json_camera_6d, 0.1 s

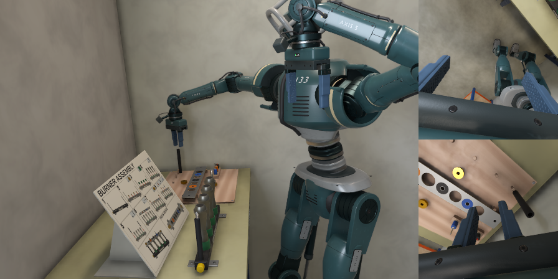R -150 20 1823, 8 97 24, -68 -12 72, 32. L 232 -94 897, 8 97 23, -39 -18 90, 110. Base. Camera 615, -8 -97 -24
{"right": {"position": [-0.150, 0.020, 1.823], "rotation": [-0.729, 0.220, -0.648, -0.680, -0.121, 0.723], "gripper": 0.032}, "left": {"position": [0.232, -0.094, 0.897], "rotation": [-0.917, 0.162, -0.364, -0.390, -0.184, 0.902], "gripper": 0.110}, "base": [0.000, 0.000, 0.000]}

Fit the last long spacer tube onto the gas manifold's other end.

{"right": {"position": [-0.157, 0.011, 1.874], "rotation": [-0.728, 0.222, -0.649, -0.681, -0.126, 0.721], "gripper": 0.032}, "left": {"position": [0.232, -0.094, 0.897], "rotation": [-0.917, 0.162, -0.364, -0.390, -0.183, 0.902], "gripper": 0.110}, "base": [0.000, 0.000, 0.000]}
